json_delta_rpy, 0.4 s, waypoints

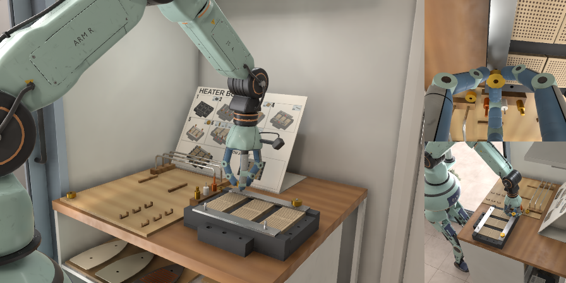R 548 -70 74, -1 3 -100, -92 40 2, 19, tips 0 -17 146, 15 9 146, -16 9 146. Base. Camera -246 -577 405, 77 59 -24, 61 -79 2

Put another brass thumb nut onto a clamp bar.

{"arm": {"position": {"x": 0.0, "y": 0.0, "z": -8.3}, "rotation": {"roll": 0.0, "pitch": 0.0, "yaw": -12.5}, "grip": 0.03, "thumb": {"thumb_x": 0.0, "thumb_y": 7.1, "thumb_z": -3.0}, "index": {"index_x": -11.1, "index_y": -6.8, "index_z": -6.0}, "middle": {"middle_x": 9.7, "middle_y": -5.0, "middle_z": -4.8}}, "base": {"forward": 0.5, "left": 0.0, "turn_left": 0.0}}
